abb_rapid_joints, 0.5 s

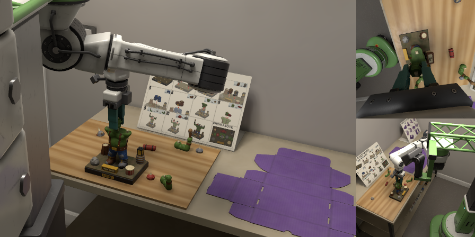R joints 83 79 -105 129 -108 86 -22, 608 -95 1031, 0 0 -100, 94 -35 0, 32. Torso joints 572. Base. Camera -626 -253 1651, 90 -3 -43, 0 -100 7
MoveAbsJ [83.4,78.9,-104.8,128.8,-108.0,85.5,-22.2], vmax, fine, tool0;
g_MoveTo 32.3;
Set_torso [571.5];
Set_base [0.0,0.0,0.0];

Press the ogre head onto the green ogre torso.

MoveAbsJ [83.3,78.0,-106.5,127.9,-109.6,84.6,-22.3], vmax, fine, tool0;
g_MoveTo 22.3;
Set_base [0.1,-0.2,0.0];
